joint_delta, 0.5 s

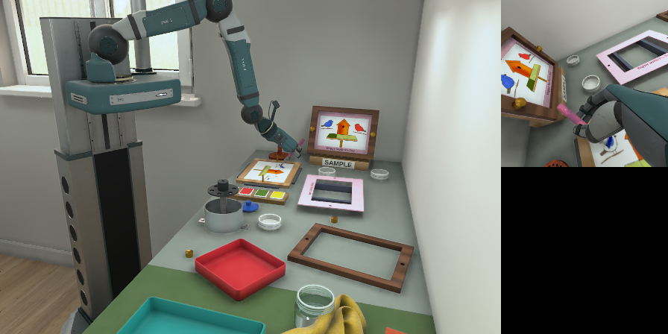R joints -63 65 103 -32 90, 312 559 71, -27 78 -57, 91 1 -42, 10, tips 15 34 124, 24 58 125, 6 59 125. Torso joints 771. Base. Camera 1226 -539 507, -68 65 -34, 69 72 0

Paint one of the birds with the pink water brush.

R511497512492503490t500506498i500498499m500498499 B500500500
